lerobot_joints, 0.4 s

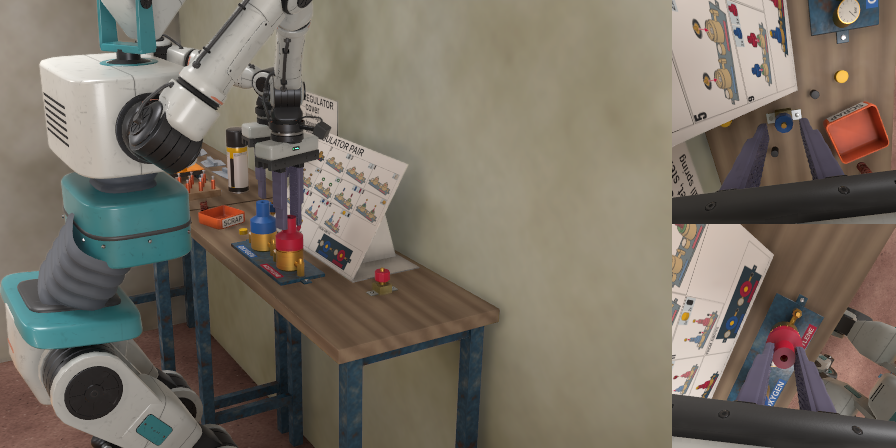R joints 141 6 -138 119 -45 42 142, 346 -66 107, 0 0 -100, -96 -29 0, 28. L joints 101 50 -106 104 95 -81 142, 458 242 73, 0 1 -100, -100 2 0, 43. Torso joints 254. Base. Camera -354 -1477 629, 47 82 -32, 87 -50 0
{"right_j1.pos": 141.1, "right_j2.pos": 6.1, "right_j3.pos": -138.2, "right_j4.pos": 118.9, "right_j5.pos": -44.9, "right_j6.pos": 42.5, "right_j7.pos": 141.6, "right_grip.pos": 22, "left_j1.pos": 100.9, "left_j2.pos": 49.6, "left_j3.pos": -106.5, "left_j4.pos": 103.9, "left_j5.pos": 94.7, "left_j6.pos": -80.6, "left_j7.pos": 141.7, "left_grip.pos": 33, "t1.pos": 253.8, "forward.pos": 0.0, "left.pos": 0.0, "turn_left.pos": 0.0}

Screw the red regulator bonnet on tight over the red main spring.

{"right_j1.pos": 141.2, "right_j2.pos": 5.9, "right_j3.pos": -138.7, "right_j4.pos": 119.1, "right_j5.pos": -44.7, "right_j6.pos": 41.9, "right_j7.pos": 142.8, "right_grip.pos": 33, "left_j1.pos": 100.9, "left_j2.pos": 49.6, "left_j3.pos": -106.5, "left_j4.pos": 103.9, "left_j5.pos": 94.7, "left_j6.pos": -80.6, "left_j7.pos": 141.7, "left_grip.pos": 33, "t1.pos": 253.6, "forward.pos": 0.0, "left.pos": 0.0, "turn_left.pos": 0.0}
